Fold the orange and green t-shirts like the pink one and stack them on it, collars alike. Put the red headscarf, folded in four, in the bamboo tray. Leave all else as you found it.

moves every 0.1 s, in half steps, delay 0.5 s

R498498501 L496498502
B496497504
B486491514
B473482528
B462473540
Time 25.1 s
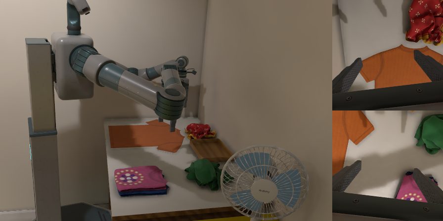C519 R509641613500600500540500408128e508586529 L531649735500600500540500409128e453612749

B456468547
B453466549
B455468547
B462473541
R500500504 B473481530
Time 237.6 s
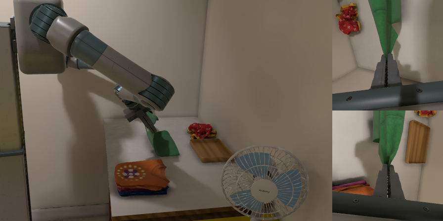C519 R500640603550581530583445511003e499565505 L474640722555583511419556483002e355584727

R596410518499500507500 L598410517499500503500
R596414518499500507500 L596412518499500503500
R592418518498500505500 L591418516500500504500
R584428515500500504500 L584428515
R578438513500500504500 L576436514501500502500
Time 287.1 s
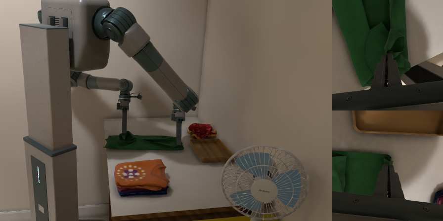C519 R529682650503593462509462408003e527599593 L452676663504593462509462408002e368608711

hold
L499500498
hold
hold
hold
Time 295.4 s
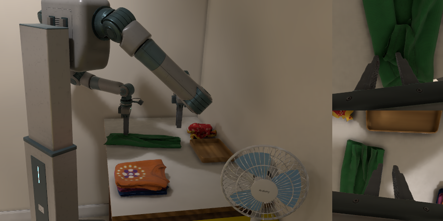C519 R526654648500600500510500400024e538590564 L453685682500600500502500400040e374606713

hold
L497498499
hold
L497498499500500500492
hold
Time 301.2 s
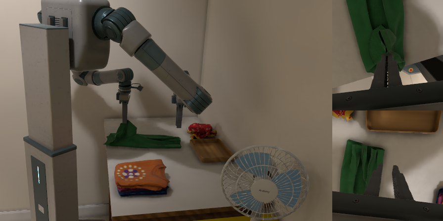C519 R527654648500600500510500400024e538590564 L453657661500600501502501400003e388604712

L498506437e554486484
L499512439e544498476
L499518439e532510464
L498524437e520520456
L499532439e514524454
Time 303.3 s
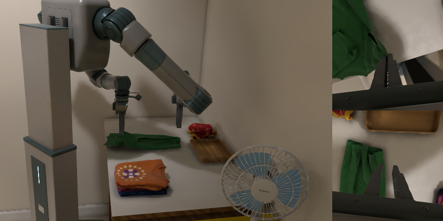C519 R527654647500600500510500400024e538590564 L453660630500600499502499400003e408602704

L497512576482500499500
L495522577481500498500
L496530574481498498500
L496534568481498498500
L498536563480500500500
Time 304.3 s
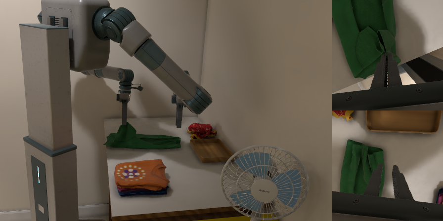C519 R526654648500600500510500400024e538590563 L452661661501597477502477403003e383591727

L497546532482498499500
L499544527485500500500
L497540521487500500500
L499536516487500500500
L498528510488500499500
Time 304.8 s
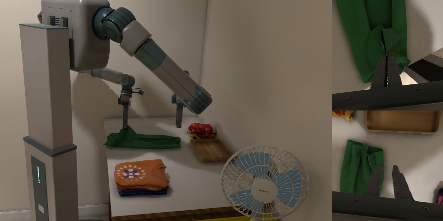C519 R526654648500600500510500400024e538590563 L452671672501593463502463407003e375590729

hold
L499504503
hold
hold
hold
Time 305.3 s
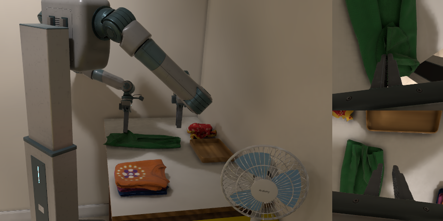C519 R526654648500600500510500400024e538590563 L452681677501588452502452412003e374592728

L504500500502510495500
L512500501504520489500
L516498501506528484500
L514498502506528484510
L508498503508520488505
L503498503508510494500
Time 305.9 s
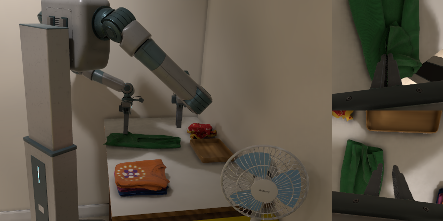C519 R526654648500600500510500400024e538590563 L452682678501587450500450413003e374593728

L499496503508502499500
L499496503509500500513
L498496505509500500500
L497496508509500500509
L498494510509500500500
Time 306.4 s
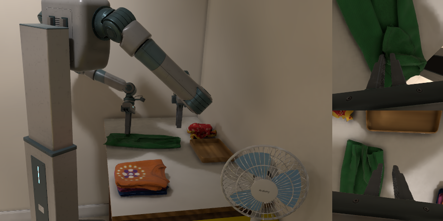C519 R527654648500600500510500400024e538590564 L455682679501589454481456413006e377592728

L498492510509498500500
L498488510510494502500
L497484512512488503500
L497476512513486505500
L498468514513484505503
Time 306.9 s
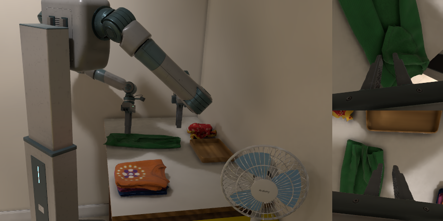C519 R526654648500600500510500400024e538590563 L455682680501592460481461410026e377591729

L499458516513484505500
L498452519515484504500
L498446521516484506500
L498446521513484505500
L498460514509490505500e509478516
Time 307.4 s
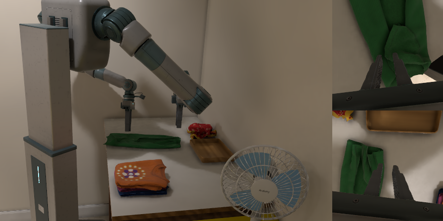C519 R526654648500600500510500400024e538590563 L455678683501595469489469406029e377589730

hold
hold
L497498499500500500500
hold
L497498493502500499503
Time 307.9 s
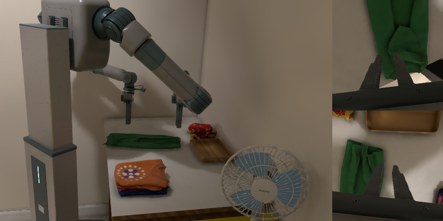C519 R526654648500600500510500400024e538590563 L455667687501598479501479402029e377585734

L483500464506506499500
L470502428512512501500
L459504405515516500500
L457504401518516501500
L459504409518516501500
L462506416518516501503
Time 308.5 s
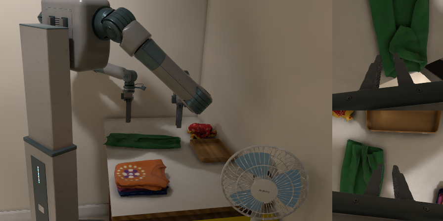C519 R526654648500600500510500400024e538590563 L455667687501598480502480402032e378584734

L466508430518516501500
L468510440518516501503
L473512455517518499500
L477512469517516499500e530516475
L481518482511512499500e516508486
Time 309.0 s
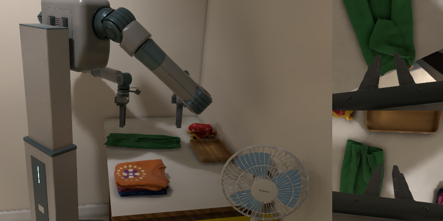C519 R526654648500600500510500400024e538590563 L447667670499600490492490401032e382591728

L483522492
L485532500497502499500
L485540505496500500500
L486546508495500498500
L488548508495500498500
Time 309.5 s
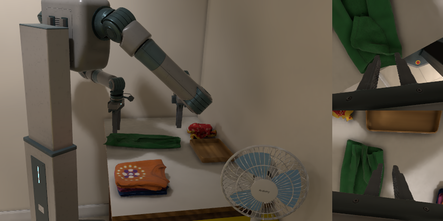C519 R527654648500600500510500400024e538590564 L441670657499600505478505403036e390598719

L488546508495500498500
L490542507496500500500
L492532506495500498500
L495522504
L496512502
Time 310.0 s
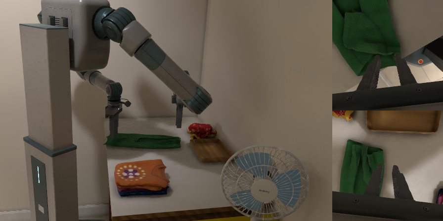C519 R526654648500600500510500400024e538590564 L438678657499600504477504403036e385599719

L498504501
L497494499
L498486501
L498474501
L501462502e509484516
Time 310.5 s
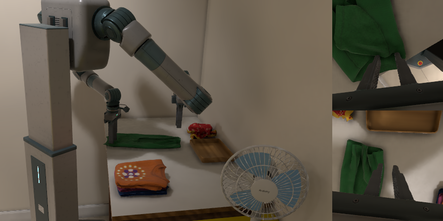C519 R526654648500600500510500400024e538590564 L437686659500600501476501403036e381600719

L503446501e514480520
L503434503e515476524
L503422503e515474524
L502418505e517472523
L501440502
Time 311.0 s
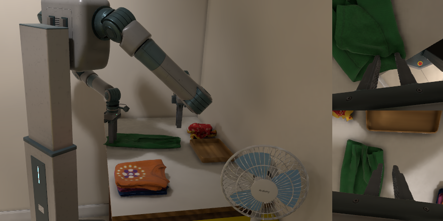C519 R527654648500600500510500400024e538590564 L437684659500600501477501403036e381599720

L498470501
hold
hold
hold
Le491508495
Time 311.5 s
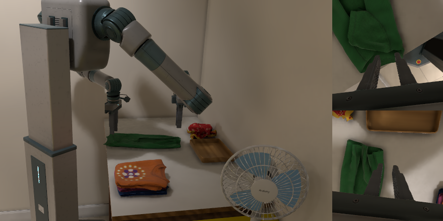C519 R527654648500600500510500400024e538590564 L438669660501600500477501403036e384594725

L499498498e476526480
Le461540467
Le455548459
Le453548455
Le454548453
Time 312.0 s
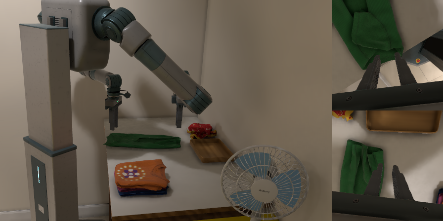C519 R527654648500600500510500400024e538590564 L438667660500600500477501403036e385594725

Le457546449
Le465538457
hold
L498500501
hold
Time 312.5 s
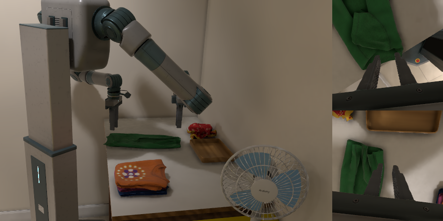C519 R526654648500600500510500400024e538590564 L438667660500600500476500403036e375603716

hold
L497498499
hold
B499499498
B495496486
B488491468
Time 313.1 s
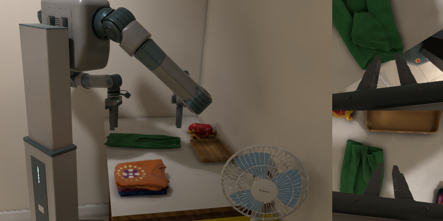C519 R527654648500600500510500400024e538590564 L438667660500600500477500403036e371608710

B482487452
B480485447
B482485451
B487489465
B494496484
R497498512498500501500
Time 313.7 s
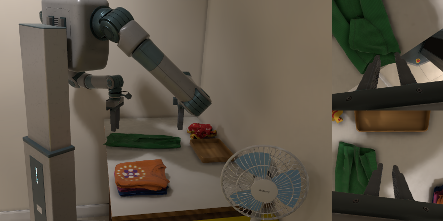C519 R530654633501600499502499400024e535590547 L443667652500600500469500405036e380608707

hold
hold
hold
L498496490500500500500
hold
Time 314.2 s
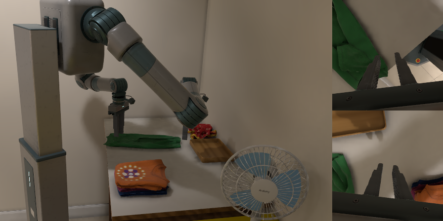C519 R532654611500600500492500400024e528591527 L448667639500600501459501409036e391608702

hold
hold
L499500503
hold
hold
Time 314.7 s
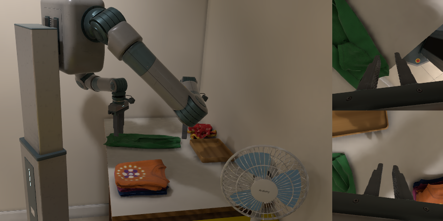C519 R532654611500600500492500400024e529590527 L448666639500600500459500409036e391608702

R497498503502488499503 L513490518500508500500
R497498508503476497500 L529482540500516500500
R496498515503466497500 L544476557500522500500
R495500518503464497505 L545478556500526500500
R496500520503464497500 L545480556500526500500
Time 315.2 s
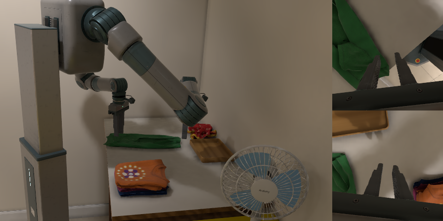C519 R532654612500600500492500400024e529590527 L448667640500600500459500409036e391608702

R496500520505464496500 L546482554500526500500
R494500520505462496500 L547484551500524500500
R493500523505464496500 L550486547500524500500
R493502523505464496500 L552488547499524498500
R494502525505464496503 L551488545499524498500
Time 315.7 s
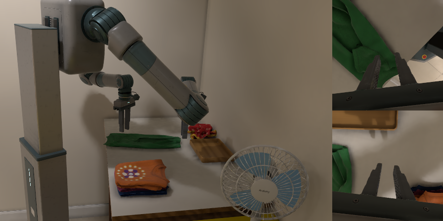C519 R532654615502600502514502401029e530589528 L456663650500600500446500416036e396601709

R495502527503464497500 L553490544501524497500
R493502527503464497505 L553492540502524499500
R494502529505464496500 L554494537500526500500
R494504529505464496500 L555494534500526500500
R495504528505464496500 L556496532500524500500
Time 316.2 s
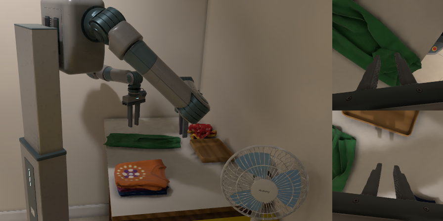C519 R531655620504600506541504409029e531588530 L468660661500600500431500428036e402594715

R494504529503464497500 L558496526501524497500
R494504529503464497500 L559498524501524497500
R493504532505464496503 L560500521501524497500
R491506533505464496500 L561502523500524500500
R492508535505464496500 L562506520500524500500
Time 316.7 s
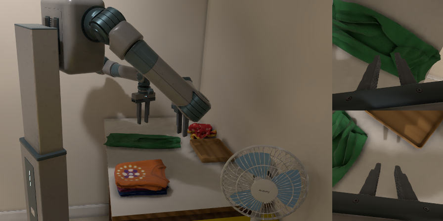C519 R530656626504599510564505424034e532588534 L480659669500600500418500442036e410587717

R492510536505464496500 L563510522500524500500
R491514539505464496500e507496534 L562512520499526498500
R490518542505464496500 L565514521501526497500
R489520544503464497500 L564516519501524497500
R492522545503464497500 L565520517502524499500
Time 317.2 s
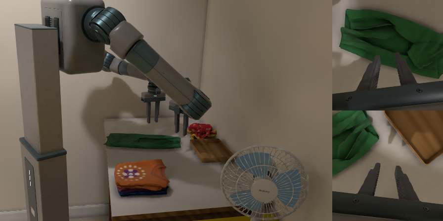C519 R529658633504599514583504444037e533587539 L494660674500600500409500458036e420583716

R489526549505464496500 L566522519502524499500
R490528551505464496500 L567524518501526497500
R490528551505464496500 L567526518499524498500
R491528552505464496500 L567528516499524498500
R489528549505466496500 L564526515501522497500
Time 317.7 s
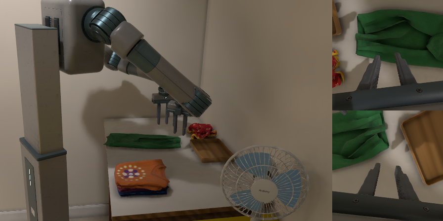C519 R528662642502599517595503469037e534587546 L508664679500600500403499476036e431580710

R492520535503476497500 L544518509501516497500
L522508505
hold
hold
L496496500502500499500
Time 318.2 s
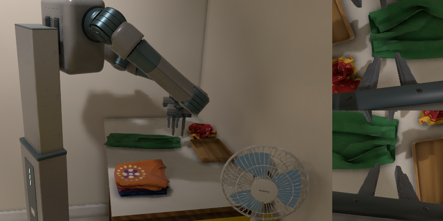C519 R526669653500598520600501497037e533589556 L523670682499600499400499495036e443578700

R498500501 L496500500
R497516503 L499516503
R495532504 L500532504
R494544505 L501542506
R494542505 L502542504
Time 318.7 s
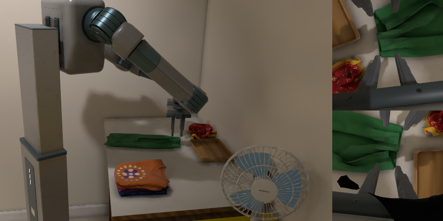C519 R526670656499598521600500502037e532589558 L526671683500600500400500498036e446578697

R495540504 L499538503
R496536502 L496534502
R498532501 L498530501
R496530502 L498528501
R498528501 L498528501
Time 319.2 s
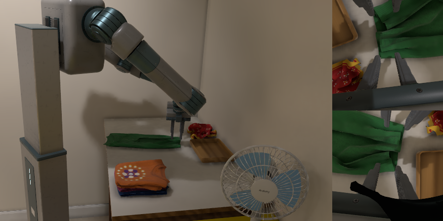C519 R525677657499598521600500502037e530591560 L527678684500600500400500498036e447580693

R497526499 L497524499
R497520499500500500497 L496520500
R497514499500500500496 L496512500
L497506499
R498504501499500498503 L496504500
